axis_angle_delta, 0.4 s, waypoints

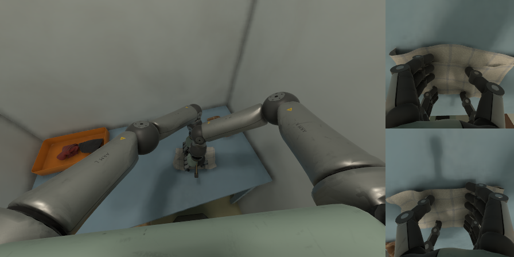R 442 -52 823, 8 3 -100, 4 100 4, 61, tips 0 -40 145, 23 39 146, 0 39 146, -23 39 146. L 534 -53 823, -8 3 -100, -6 -100 -2, 62, tips 0 41 145, 23 -39 146, 0 -39 146, -23 -39 147. Base. Head -6 53. Camera 130 -8 1589, 60 -6 -80, -10 -100 0

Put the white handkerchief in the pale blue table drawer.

right position: -0.1 0.0 -0.3; rotation: -0.62 -0.51 -0.59 0.8; gripper: 6.2; thumb: 0.0 0.0 0.0; index: 0.0 0.0 0.0; middle: 0.0 0.0 0.0; ring: 0.0 0.0 0.0
left position: -0.1 0.0 -0.4; rotation: -0.44 -0.86 -0.25 0.1; gripper: 6.3; thumb: 0.0 0.0 0.0; index: 0.0 0.0 0.0; middle: 0.0 0.0 0.0; ring: 0.0 -0.1 0.0
base: 0.0 0.0 0.0
